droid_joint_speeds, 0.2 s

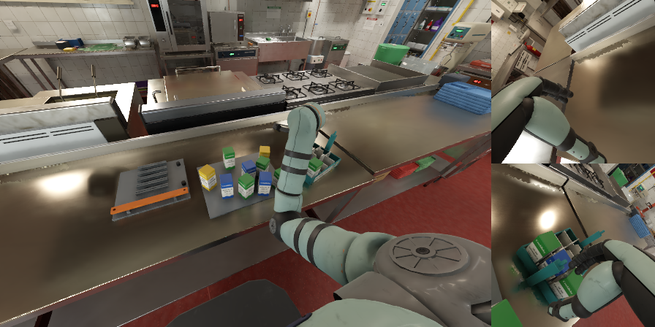R joints 42 -1 31 117 15 -146 72, 452 -397 178, -1 0 -100, 49 -87 0, 53, tips 13 7 104, 18 72 105, 4 72 105. L joints 130 113 -113 111 -133 95 -148, 420 505 335, 0 0 -100, -77 -64 0, 81, tips 13 10 103, 18 -89 104, 3 -90 105. Torso joints 296. Base. Head -22 41. Camera 109 -30 567, 65 -28 -71, -37 -93 3

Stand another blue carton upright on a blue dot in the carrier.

[-0.16, -0.17, -0.53, 0.23, 0.58, -0.40, 0.28, 0.34, 0.000, 0.000, 0.000, 0.000, 0.000, 0.000, 0.000, 0.000, 0.000, 0.00, 0.00, 0.00, 0.00, 0.00, 0.00, 0.00, 0.00, 0.000, 0.000, 0.000, 0.000, 0.000, 0.000, 0.000, 0.000, 0.000, 0.001, 0.000, 0.000, 0.00, 0.00, 0.00]
